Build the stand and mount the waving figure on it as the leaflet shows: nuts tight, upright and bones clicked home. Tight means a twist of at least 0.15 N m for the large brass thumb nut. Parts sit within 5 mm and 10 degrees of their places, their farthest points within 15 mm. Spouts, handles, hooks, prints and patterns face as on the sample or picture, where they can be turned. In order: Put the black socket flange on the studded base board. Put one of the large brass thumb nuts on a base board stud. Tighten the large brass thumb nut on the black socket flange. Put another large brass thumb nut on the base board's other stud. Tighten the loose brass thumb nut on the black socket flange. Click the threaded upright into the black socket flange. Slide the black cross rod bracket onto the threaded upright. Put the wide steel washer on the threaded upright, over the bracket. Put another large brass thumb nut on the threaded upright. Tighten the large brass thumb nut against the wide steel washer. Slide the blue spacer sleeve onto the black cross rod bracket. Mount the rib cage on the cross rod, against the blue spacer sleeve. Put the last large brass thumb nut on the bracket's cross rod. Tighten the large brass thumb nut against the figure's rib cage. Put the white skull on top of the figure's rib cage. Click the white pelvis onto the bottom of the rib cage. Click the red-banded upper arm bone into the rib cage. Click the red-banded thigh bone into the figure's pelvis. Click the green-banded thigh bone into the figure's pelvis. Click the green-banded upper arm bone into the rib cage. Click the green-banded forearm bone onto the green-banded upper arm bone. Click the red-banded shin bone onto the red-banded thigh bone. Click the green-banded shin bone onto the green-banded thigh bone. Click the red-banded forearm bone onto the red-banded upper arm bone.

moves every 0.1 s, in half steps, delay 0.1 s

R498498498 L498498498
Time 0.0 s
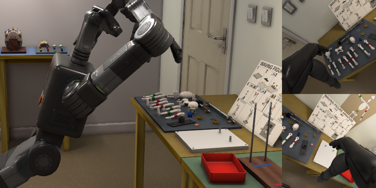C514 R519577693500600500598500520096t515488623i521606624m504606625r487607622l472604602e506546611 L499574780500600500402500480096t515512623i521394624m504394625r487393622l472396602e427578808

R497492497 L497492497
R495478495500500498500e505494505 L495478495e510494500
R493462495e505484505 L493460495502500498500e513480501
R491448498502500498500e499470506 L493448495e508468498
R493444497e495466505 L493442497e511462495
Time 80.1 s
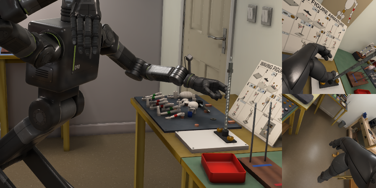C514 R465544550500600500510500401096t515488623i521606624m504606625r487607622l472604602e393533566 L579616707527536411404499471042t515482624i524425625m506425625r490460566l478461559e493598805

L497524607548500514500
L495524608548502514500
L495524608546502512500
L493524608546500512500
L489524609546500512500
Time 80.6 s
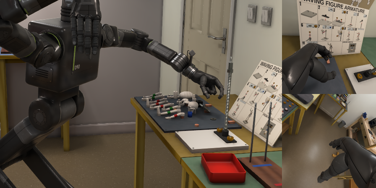C514 R465544550500600500510500401096t515488623i521606624m504606625r487607622l472604602e393533566 L577624735520572434404500471042t515482624i524425625m506425625r490460566l478461559e490569815

L487524609546502512500
L487522609546502512500
L485524608544502515500
L482522606544502513500
L483522598542502513500
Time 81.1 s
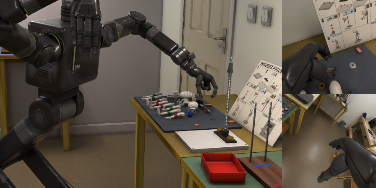C514 R465544550500600500510500401096t515488623i521606624m504606625r487607622l472604602e393533566 L574631765510594468404501473042t515482624i524425625m506425625r490460566l478461559e487551816

L482520588537502512500
L485518573533502511500
L488516556528502508500
L493520534518502506500
L496524519511502504500
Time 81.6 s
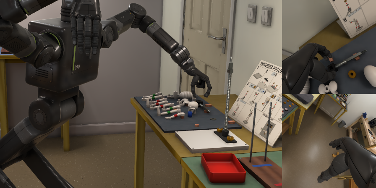C514 R465544550500600500510500401096t515488623i521606624m504606625r487607622l472604602e393533566 L570636786501600497403500475042t515482624i524425625m506425625r490460566l478461559e488547815

L497518507
hold
L500498498
hold
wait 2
L501498496
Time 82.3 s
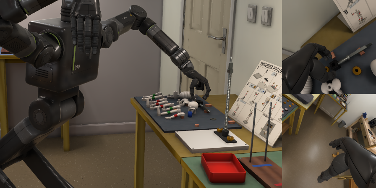C514 R465544550500600500510500401096t515488623i521606624m504606625r487607622l472604602e393533566 L569640788500600500403500475042t515482624i524425625m506425625r490460566l478461559e488548815

L503500495
L501500496
hold
hold
L500512500
